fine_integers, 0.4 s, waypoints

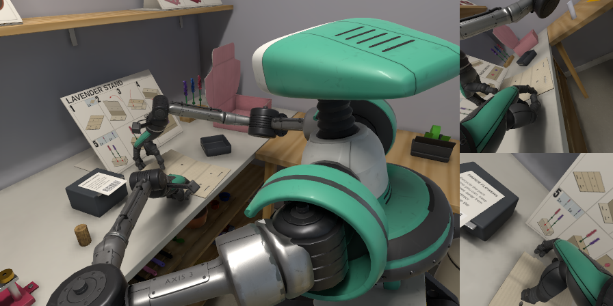R 685 -95 36, -22 -1 -98, 97 4 -22, 79, tips 16 1 125, 24 94 125, 6 94 125, -10 41 66, -21 39 60. L 501 -4 0, 4 -16 -99, -29 94 -16, 0, tips 32 -78 94, 29 -109 122, 6 -40 64, -10 -37 59, -22 -37 55. Base. Camera 45 533 556, 41 -77 -49, -89 -47 -2
68454,-9472,3592,-20618,-21465,2356,7856,1555,65,12462,2369,9399,12544,633,9442,12516,-1002,4060,6573,-2103,3947,5965,50072,-412,-15,-4636,30790,-2503,0,3227,-7765,9436,2865,-10924,12150,570,-3988,6393,-961,-3740,5872,-2212,-3695,5502,0,0,0

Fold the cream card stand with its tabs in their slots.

68328,-9439,2940,-20708,-21365,2355,7008,1486,157,12462,2375,9083,12528,631,9040,12517,-1002,3960,6573,-2103,3846,5965,50142,1,-1353,-4751,30899,-1640,0,3223,-7760,9432,2467,-9227,12549,573,-3990,6383,-961,-3743,5855,-2176,-3715,5580,2,6,1
